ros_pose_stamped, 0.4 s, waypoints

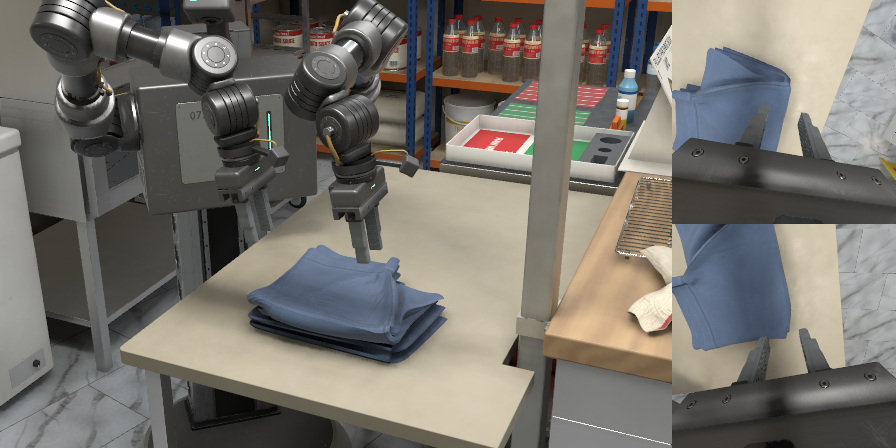R 495 -30 1022, 9 15 -98, 75 -67 -3, 40. L 627 119 1022, 7 14 -99, 75 -67 -4, 40. Base. Camera 1856 -307 1628, -88 27 -40, 30 96 -1
right_pose: {position: {x: 0.4953, y: -0.0299, z: 1.0219}, orientation: {x: -0.910, y: -0.406, z: -0.073, w: 0.052}}
right_gripper: {position: 0.0404}
left_pose: {position: {x: 0.6271, y: 0.1193, z: 1.0218}, orientation: {x: -0.910, y: -0.406, z: -0.062, w: 0.048}}
left_gripper: {position: 0.0401}
base: {forward: 0.0000, left: 0.0000, turn_left: 0.000}

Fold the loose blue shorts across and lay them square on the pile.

right_pose: {position: {x: 0.4872, y: -0.0453, z: 1.0462}, orientation: {x: -0.909, y: -0.406, z: -0.076, w: 0.049}}
right_gripper: {position: 0.0804}
left_pose: {position: {x: 0.6205, y: 0.1208, z: 1.0457}, orientation: {x: -0.911, y: -0.406, z: -0.063, w: 0.044}}
left_gripper: {position: 0.0835}
